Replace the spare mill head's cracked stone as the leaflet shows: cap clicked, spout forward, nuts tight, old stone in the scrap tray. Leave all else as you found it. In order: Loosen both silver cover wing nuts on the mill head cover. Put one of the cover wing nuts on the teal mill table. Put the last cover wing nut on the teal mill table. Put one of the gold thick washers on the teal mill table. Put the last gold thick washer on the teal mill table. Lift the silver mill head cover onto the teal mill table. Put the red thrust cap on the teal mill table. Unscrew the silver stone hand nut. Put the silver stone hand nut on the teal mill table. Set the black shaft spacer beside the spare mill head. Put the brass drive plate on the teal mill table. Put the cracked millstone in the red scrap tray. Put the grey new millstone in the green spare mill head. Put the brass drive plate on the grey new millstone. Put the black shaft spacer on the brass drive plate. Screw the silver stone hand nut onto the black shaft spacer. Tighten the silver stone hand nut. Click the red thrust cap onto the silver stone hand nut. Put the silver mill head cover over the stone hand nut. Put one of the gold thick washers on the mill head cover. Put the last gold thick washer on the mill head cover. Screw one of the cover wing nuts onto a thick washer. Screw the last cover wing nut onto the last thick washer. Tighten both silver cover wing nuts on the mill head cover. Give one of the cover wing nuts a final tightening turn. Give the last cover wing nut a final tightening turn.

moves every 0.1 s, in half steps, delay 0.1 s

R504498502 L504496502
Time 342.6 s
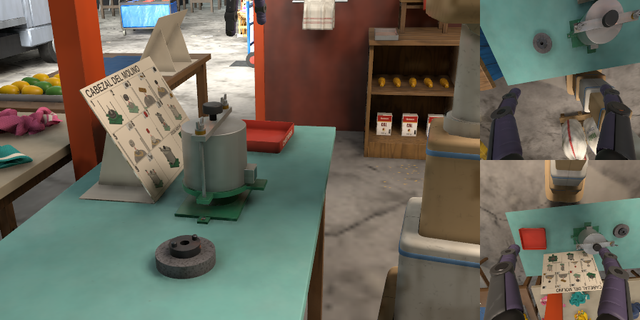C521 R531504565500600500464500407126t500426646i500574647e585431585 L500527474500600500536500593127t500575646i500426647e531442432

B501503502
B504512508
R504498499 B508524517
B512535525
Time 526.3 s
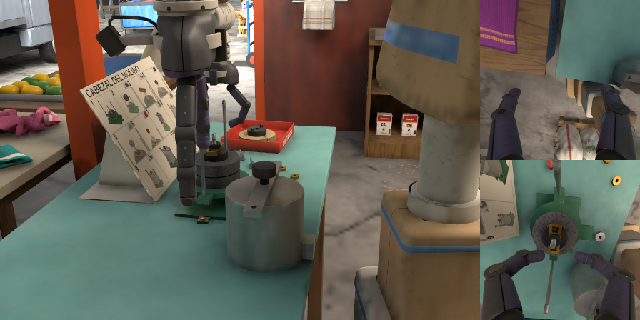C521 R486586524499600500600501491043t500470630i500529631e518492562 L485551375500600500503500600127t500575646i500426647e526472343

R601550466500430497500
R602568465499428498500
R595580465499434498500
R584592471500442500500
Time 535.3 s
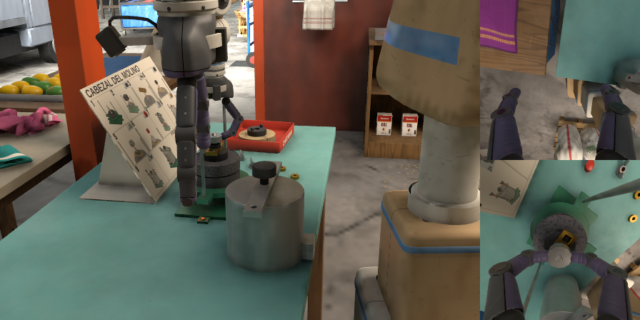C521 R481597526500600500599500513028t500477630i500521630e517506559 L485551375500600500503500600127t500575646i500426647e526473343

R503498500500618500500
R503498500500616500500e493500491
R503500500500616500500
R503498500500618500500e497496492
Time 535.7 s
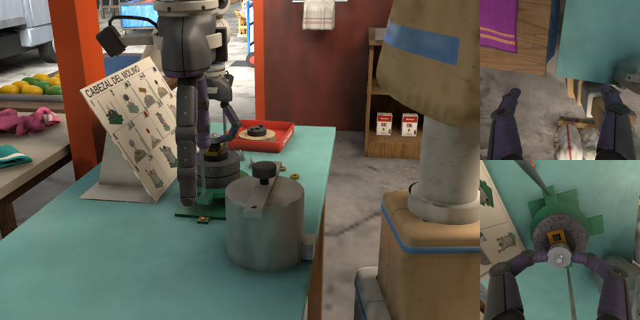C521 R481597526500600500575500434028t500476630i500521630e517506559 L485551375500600500503500600127t500575646i500426647e526473343

R503498500499618498500
R501498502499618498500e497500492
R501500502500618500500
R503498500500618500500e494498492
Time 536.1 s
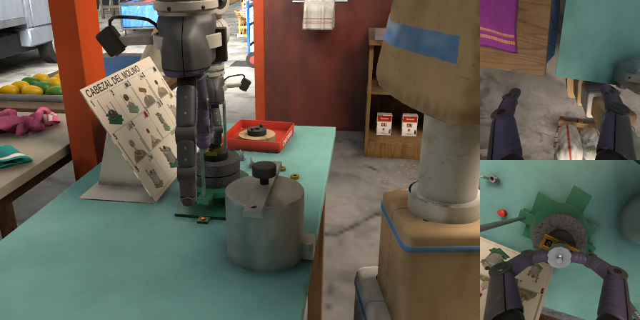C521 R480597526500600500500500400028t500477630i500521630e517506559 L485551375500600500503500600127t500575646i500426647e526472343

R503498500500616500500
R501498502500618500500e499498496
R501500502500618500500
R503498500500618500500e499496496
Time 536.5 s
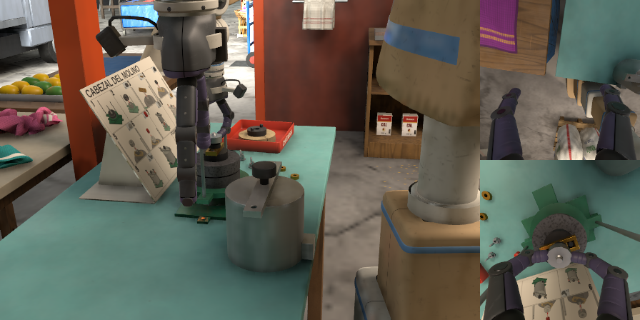C521 R480597526500600500426500433028t500476630i500521630e517507558 L485551375500600500503500600127t500575646i500426647e526473343

R504498502498618501500
R504498502500616500500e503508500
R504498502500610500500
R503500500500570500500
